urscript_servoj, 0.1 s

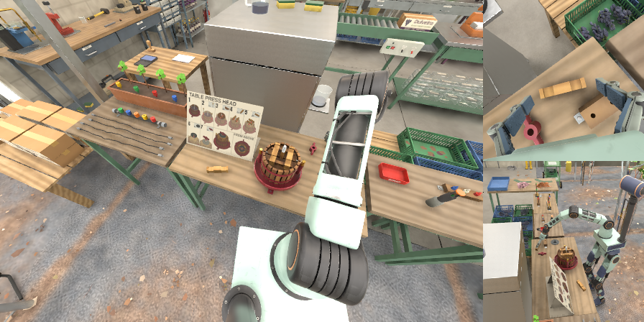R joints 11 64 -25 79 47 21 -25, 647 -322 834, 34 -23 -91, -55 -83 0, 137. Torso joints 415. Base. Camera -9 145 1540, 56 8 -82, 14 -99 0
servoj([0.1895, 1.1138, -0.4301, 1.3802, 0.8151, 0.3719, -0.4433])
rq_move(3)
set_torso([0.415])
set_base([0.000, 0.000, 0.0000])

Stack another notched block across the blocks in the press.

servoj([0.1934, 1.1458, -0.4253, 1.3504, 0.8164, 0.3684, -0.4353])
set_base([0.000, 0.000, -0.0002])
